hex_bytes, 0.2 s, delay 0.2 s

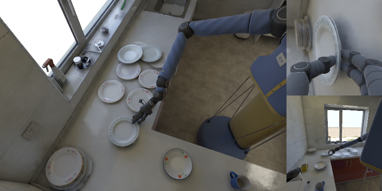R -90 1186 487, -66 56 -50, 45 83 33, 3, tips 0 -6 174, 15 20 178, -15 20 178. Base. Camera 1253, -2 86 51, 100 2 0

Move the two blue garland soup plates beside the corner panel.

80685181E7768027FFFFF8007F580D8007F17FA800800800800800800
